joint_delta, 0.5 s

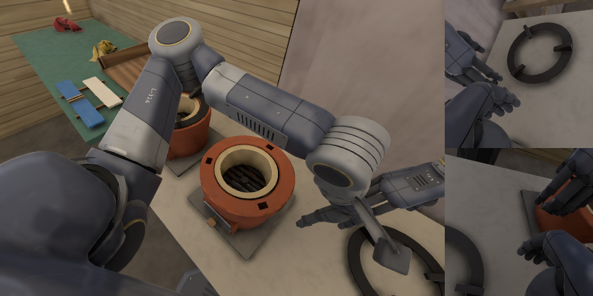R joints 53 85 -77 87 110 -102 -84, 430 -235 175, 11 -17 -98, -53 82 -20, 84, tips 15 -3 124, 21 96 126, 4 96 125, -12 97 122, -28 97 106. L joints 6 108 -88 108 90 -69 49, 309 -93 206, -12 18 -98, -53 82 22, 84, tips 15 2 124, 21 -96 126, 4 -96 125, -12 -97 122, -27 -96 107. Torso joints 464. Base. Camera 101 35 601, 56 31 -77, 47 -88 0

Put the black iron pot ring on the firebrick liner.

R506527363331487483166499t500500500i500500500r500500500l501500500 L272426381353375514742499t500499500i500500500m500500500r500500500l500499500
